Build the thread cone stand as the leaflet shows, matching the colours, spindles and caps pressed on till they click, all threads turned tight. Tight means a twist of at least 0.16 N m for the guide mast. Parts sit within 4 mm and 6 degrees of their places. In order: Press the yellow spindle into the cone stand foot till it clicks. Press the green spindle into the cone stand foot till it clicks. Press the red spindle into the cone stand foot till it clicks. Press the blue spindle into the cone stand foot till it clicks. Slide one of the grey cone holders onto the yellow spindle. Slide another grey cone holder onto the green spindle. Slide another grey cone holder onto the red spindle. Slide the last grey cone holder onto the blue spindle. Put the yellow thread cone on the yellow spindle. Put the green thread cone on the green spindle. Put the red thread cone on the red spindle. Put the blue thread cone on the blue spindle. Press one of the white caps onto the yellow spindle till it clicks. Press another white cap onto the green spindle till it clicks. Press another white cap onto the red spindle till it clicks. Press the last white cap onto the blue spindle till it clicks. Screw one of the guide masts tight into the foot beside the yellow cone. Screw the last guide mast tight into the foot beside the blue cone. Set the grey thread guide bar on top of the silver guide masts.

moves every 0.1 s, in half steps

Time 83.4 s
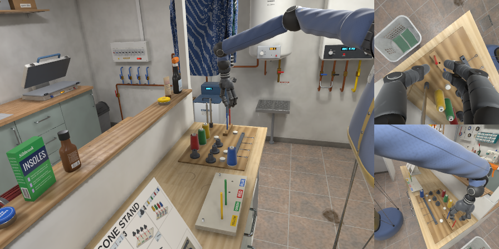C523 R558642652509600496549492413031t500473676i515526678m485526678e636516600

hold
R501494496
hold
hold
hold
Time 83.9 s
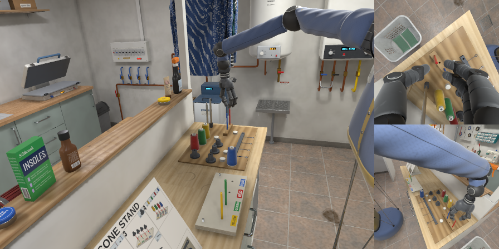C523 R557641652509600496549492413031t500473676i515526678m485526678e636516600

R502514497t500504500i500495500m500495500
R502534497
R502546497t500504500m500495500e478536499
R502544497t500504500i500495500m500495500e483542499
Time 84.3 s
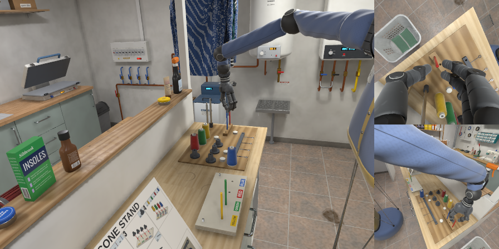C523 R557649652509599496549492413022t500477676i515521678m485521678e635519600

R502536497t500504500i500495500m500495500e481530498
R504524495t500504500i500495500m500495500e484522498
R501510496t500504500i500495500m500495500
R502502497t500504500i500495500m500495500
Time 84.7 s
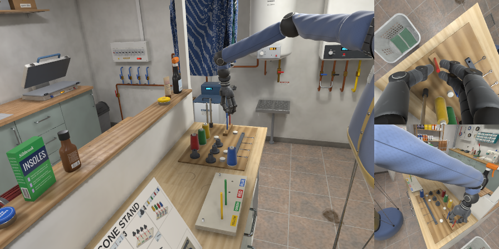C523 R558654652509599496549492413011t500482676i515515678m485515678e634523601

Rt500504500i500495500m500495500
Rt500504500i500495500m500495500
Rt500504500i500495500m500495500
Rt500504500i500495500m500495500
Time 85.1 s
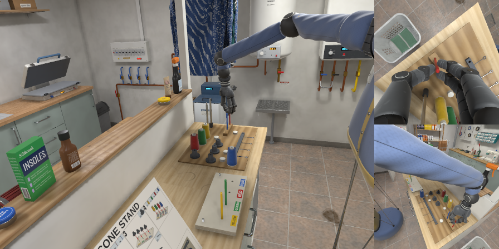C523 R558654652509600496549492413002t500486676i515510678m485510678e634523601

Rt500499500i500499500m500499500
Rt500502499i500498499m500499499
Rt500505498i500496498m500497498
Rt500508497i500494497m500495498
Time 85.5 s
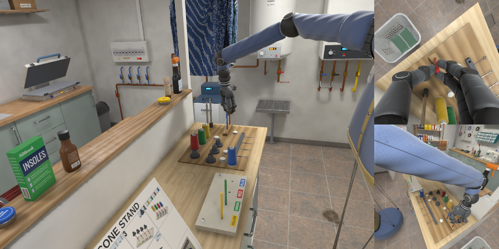C523 R558654652509600496549492413000t500488676i515509678m485506677e634523601

R501494496m500496498
R501490496i500493498m500497499
R501480496i500493497
R502470497
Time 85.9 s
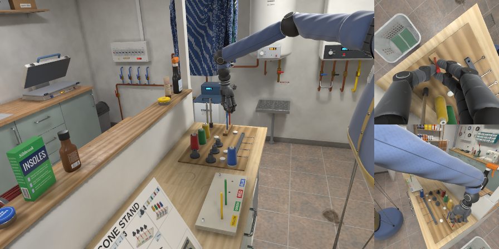C523 R558653652509600496549492413000t500489676i515509678m485504676e635522601

R502460497
R502450497
R501434496501500498500
R501416496e491462496
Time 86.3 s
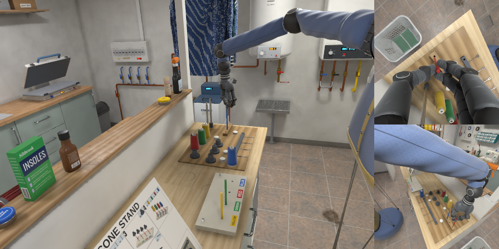C523 R558641652509600497549493413000t500489676i515509678m485503676e638518601

R500402490e496454495
R497394478e504456495
R494404458
R493422437
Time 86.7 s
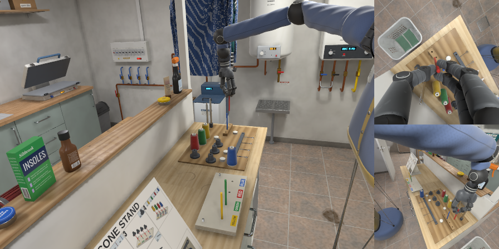C523 R557621647509600497550493413000t500489676i515509678m485503676e642508601

R488444410
R485460388
R482476371e506492499
R483490364e498494499
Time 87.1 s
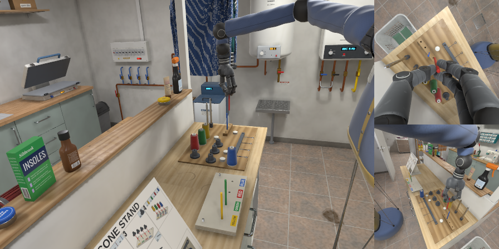C523 R553614623509600498550494413000t500489676i515509678m485503676e648505601

R481498360e491496498
R483506361e486502499
R481508363e478504499
R481508363e470502497
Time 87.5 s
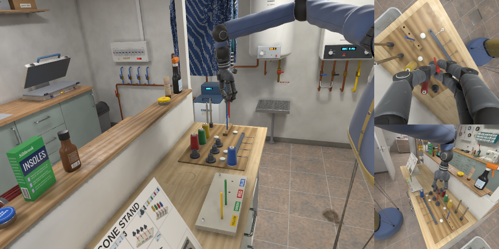C523 R549616595509600498550494413000t500489676i515509678m485503676e646504600

R481508360e464498495
R479506359e456490492
R481508360e448486488
R481506360e444488488
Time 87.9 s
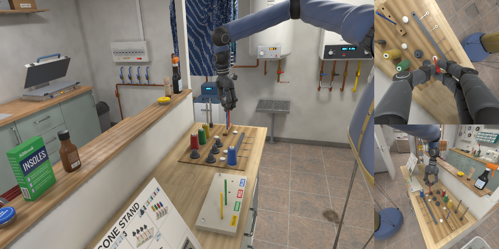C523 R545617571509600498550494413000t500489676i515509678m485503676e637501598

R482508361e438492486
R481508360e432494484
R481508360e423500479
R479506359e418500475
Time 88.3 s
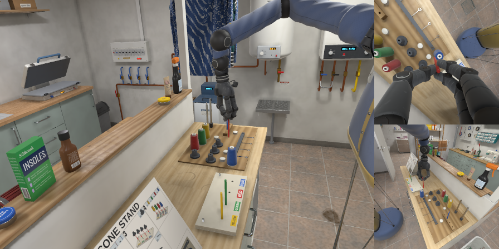C523 R541619542509600498549494413000t500489676i515509678m485503676e621499594

R481508360e415498470
R481508360e411500465
R481508360e407502460
R481508360e405504456
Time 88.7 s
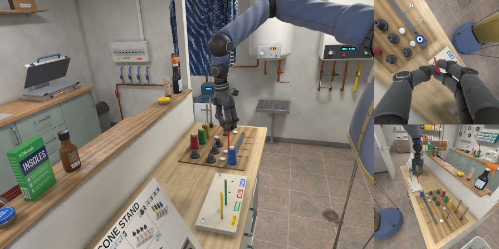C523 R536621511510600498549493413000t500489676i515509678m485503676e600497585

R481516360e400508447
R483526364e401518445
R484540379e408532445
R486554399e421542452
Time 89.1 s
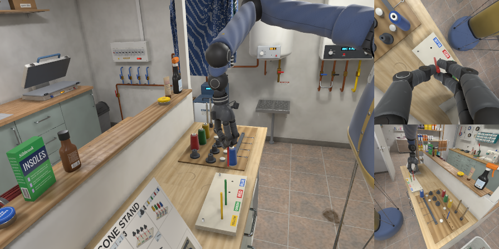C523 R532627485510599498549493413000t500489676i515509678m485503676e578500572

R491570426e440554467
R496574449e457558477
R501562473e476548489
R501540488
